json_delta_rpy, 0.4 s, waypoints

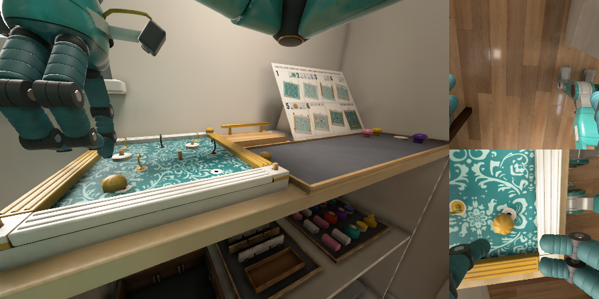R 372 36 876, -11 4 -99, -99 1 11, 46, tips 0 -43 147, 12 21 128, -12 20 128. L 330 396 954, -2 8 -100, 2 -100 -8, 126, tips 0 75 145, 12 -74 147, -12 -74 147. Base. Head -23 17. Camera 178 -36 923, 88 -37 -29, -39 -92 0

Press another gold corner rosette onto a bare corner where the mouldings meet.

{"right": {"position": {"x": 15.2, "y": -5.8, "z": -11.8}, "rotation": {"roll": 3.8, "pitch": -4.0, "yaw": 32.4}, "grip": 0.51, "thumb": {"thumb_x": 0.0, "thumb_y": -14.9, "thumb_z": -2.1}, "index": {"index_x": 0.0, "index_y": 2.6, "index_z": 2.5}, "middle": {"middle_x": 0.0, "middle_y": 3.5, "middle_z": 2.6}}, "left": {"position": {"x": 0.0, "y": -0.1, "z": 0.0}}, "head": {"pan": 0.1, "tilt": 0.0}}
